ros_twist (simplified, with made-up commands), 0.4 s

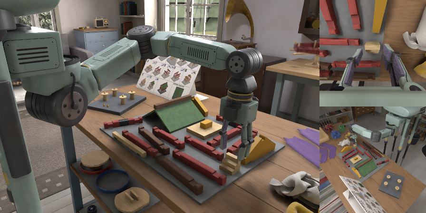R 615 -258 881, 0 0 -100, 4 -100 0, 54. Base. Camera 65 -613 1253, 58 73 -37, 78 -62 0

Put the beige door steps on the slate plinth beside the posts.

twist: {linear: {x: -0.005, y: 0.001, z: -0.035}, angular: {x: 0.00, y: 0.00, z: 0.00}}
gripper: {position: 0.054}
cmd_vel: {linear: {x: 0.000, y: 0.000}, angular: {z: 0.000}}
